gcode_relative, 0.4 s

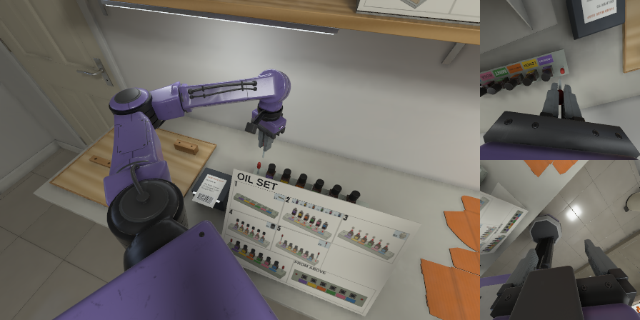R 310 -279 1242, 0 0 -100, 0 -100 0, 94. L 447 392 1052, 0 1 -100, -7 100 1, 12. Base. Head 53 50. Camera 96 62 1539, 39 51 -77, 80 -60 0

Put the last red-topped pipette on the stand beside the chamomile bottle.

T2 G91 G1 X55.3 Y-103.0 Z-0.4 A-0.1 B0.2 C30.3 S6.8
